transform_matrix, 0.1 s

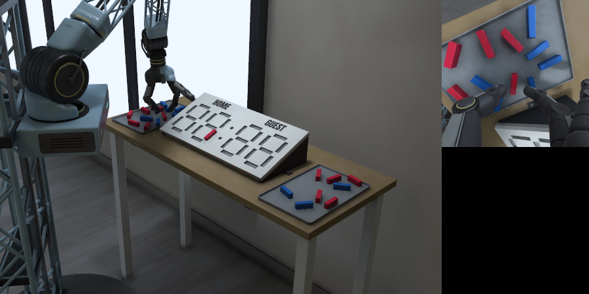R 351 591 55, 9 2 -100, 97 20 9, 33, tips 0 -29 176, 30 124 157, 0 27 178, -30 125 157. Base. Camera 331 -1405 822, 11 90 -43, 99 -12 1
matrix: -0.204 0.975 0.089 0.351 0.979 0.204 0.017 0.591 -0.001 0.091 -0.996 0.055; gripper: 0.033; thumb: 0.000 -0.029 0.176; index: 0.030 0.124 0.157; middle: 0.000 0.027 0.178; ring: -0.030 0.125 0.157
base: 0.000 0.000 0.000

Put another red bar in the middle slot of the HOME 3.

matrix: -0.161 0.983 0.085 0.348 0.987 0.160 0.020 0.590 0.006 0.087 -0.996 0.043; gripper: 0.025; thumb: 0.000 -0.025 0.176; middle: 0.000 0.022 0.178
